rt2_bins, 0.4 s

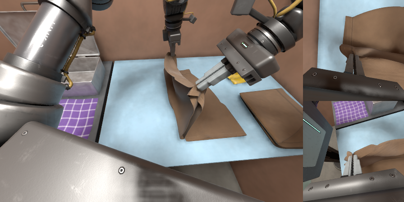R 353 -46 1143, -20 54 -81, 94 35 -1, 3. L 656 75 1035, 11 -10 -99, -94 -34 -7, 4. Base. Head 17 54. Camera 120 21 1349, 56 17 -81, 30 -96 0

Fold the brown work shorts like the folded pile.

0 129 144 128 128 127 139 252 123 158 128 128 128 140 250 128 128 115 128 128
